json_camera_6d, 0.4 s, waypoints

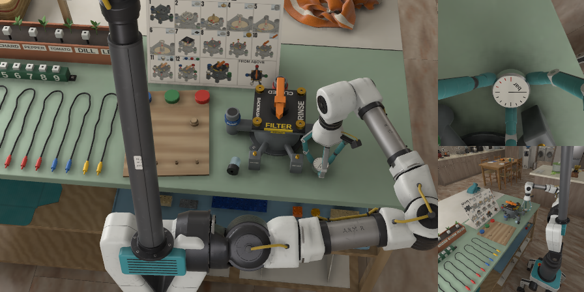R 290 54 1638, 2 57 82, -91 35 -21, 41, tips 0 -27 199, 24 14 199, -23 13 200. Base. Camera 1411, -2 -57 -82
{"arm": {"position": [0.290, 0.054, 1.638], "rotation": [0.405, 0.746, -0.528, -0.914, 0.346, -0.213], "gripper": 0.041, "thumb": [0.000, -0.027, 0.199], "index": [0.024, 0.014, 0.199], "middle": [-0.023, 0.013, 0.200]}, "base": [0.000, 0.000, 0.000]}

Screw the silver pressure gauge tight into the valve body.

{"arm": {"position": [0.291, 0.051, 1.634], "rotation": [0.405, 0.746, -0.529, -0.914, 0.346, -0.213], "gripper": 0.026, "thumb": [0.000, -0.013, 0.195], "index": [0.007, 0.004, 0.194], "middle": [-0.005, 0.003, 0.194]}, "base": [0.000, 0.000, 0.000]}
